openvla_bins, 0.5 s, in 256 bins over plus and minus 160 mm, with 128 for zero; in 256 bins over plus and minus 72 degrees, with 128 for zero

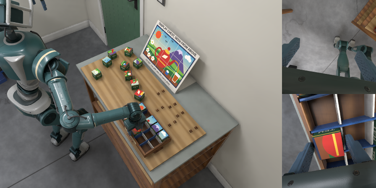R -32 202 1267, 0 59 81, 83 -45 33, 64. L -707 -616 1571, 0 59 81, 81 47 -35, 110. Base. Camera 2011, 0 -59 -81

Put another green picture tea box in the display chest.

124 105 107 128 126 126 148 128 128 128 128 128 128 255 128 128 128
